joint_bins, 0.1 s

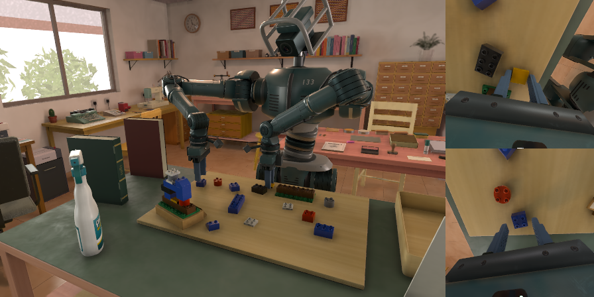R joints 106 63 -123 122 -95 70 -44, 370 -271 57, 0 0 -100, 98 20 0, 50. L joints 102 0 -119 116 -91 59 26, 273 -29 28, -1 0 -100, -100 -6 1, 35. Torso joints 491. Base. Camera 1236 281 474, -85 -44 -29, -46 89 -3

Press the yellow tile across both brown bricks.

128 128 128 128 128 128 128 115 128 128 128 128 128 128 128 0 128 128 128 128
